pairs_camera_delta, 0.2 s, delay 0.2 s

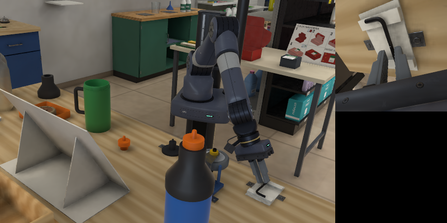R 303 215 1056, 33 94 5, -67 19 72, 14. Base. Camera 1438, 5 -92 -40

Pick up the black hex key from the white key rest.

position x=+2 y=+14 z=+3 rotation rx=-0.4 ry=+0.6 rz=-0.2 grip=-2 | base forward=+0 left=+0 turn_left=+0.0
